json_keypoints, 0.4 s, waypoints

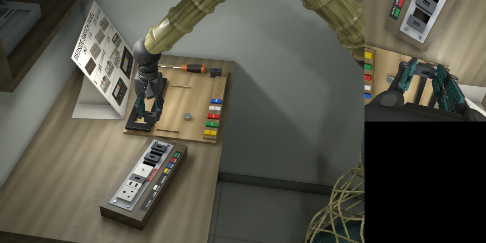R 722 -480 899, 1 0 -100, 85 -53 0, 46. Base. Camera 1052 649 1868, -28 -70 -65, -93 36 0
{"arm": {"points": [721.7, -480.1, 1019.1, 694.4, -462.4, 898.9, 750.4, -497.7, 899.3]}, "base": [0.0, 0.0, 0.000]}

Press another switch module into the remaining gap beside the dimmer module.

{"arm": {"points": [774.0, -342.4, 1018.8, 754.1, -322.3, 898.8, 795.4, -360.7, 898.8]}}
